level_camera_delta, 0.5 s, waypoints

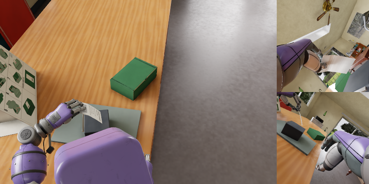R 17 859 415, 0 87 50, 0 -50 87, 50, tips 14 14 125, 21 79 126, 4 80 125, -13 80 122. L -219 802 652, 55 41 73, -52 85 -8, 0, tips 15 -41 123, 21 -53 125, 4 -51 124, -12 -48 122. Base. Camera 1737, 1 73 68, 100 -2 0

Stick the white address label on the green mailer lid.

R500500500500500500501t501501500i500500500m500499500r500500500 L504487500500500500500t500493498i499504498m501504498r500500500 B500500500
